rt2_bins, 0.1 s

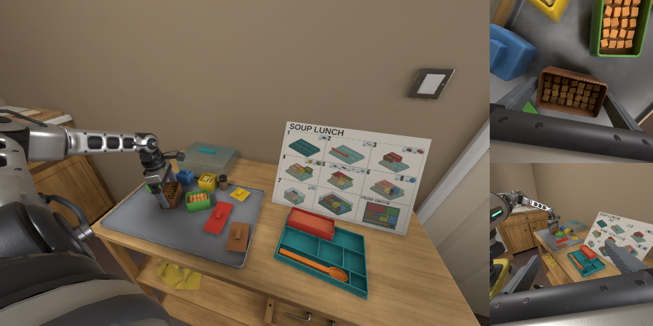R 302 -267 1147, 26 95 -15, 95 -22 21, 110. L 337 570 841, 9 -10 -99, -74 -67 0, 110. Base. Head 37 34. Camera 111 53 1305, 66 50 -56, 60 -80 0

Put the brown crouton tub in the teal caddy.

0 128 128 128 128 128 128 0 128 128 128 128 128 128 37 128 128 128 128 128
